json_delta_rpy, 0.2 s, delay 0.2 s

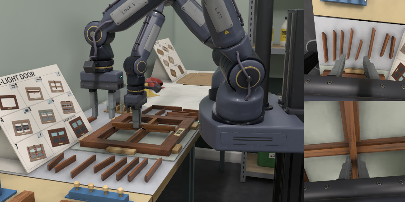R 410 -73 43, -2 0 -100, 21 98 0, 13. L 452 292 181, -1 0 -100, 98 -21 -1, 40. Base. Camera 200 1331 460, 11 -97 -22, -99 -11 -1

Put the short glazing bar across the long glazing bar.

{"right": {"position": {"x": -0.6, "y": 0.1, "z": -1.0}, "rotation": {"roll": -0.1, "pitch": -0.5, "yaw": 0.0}, "grip": 0.00}}
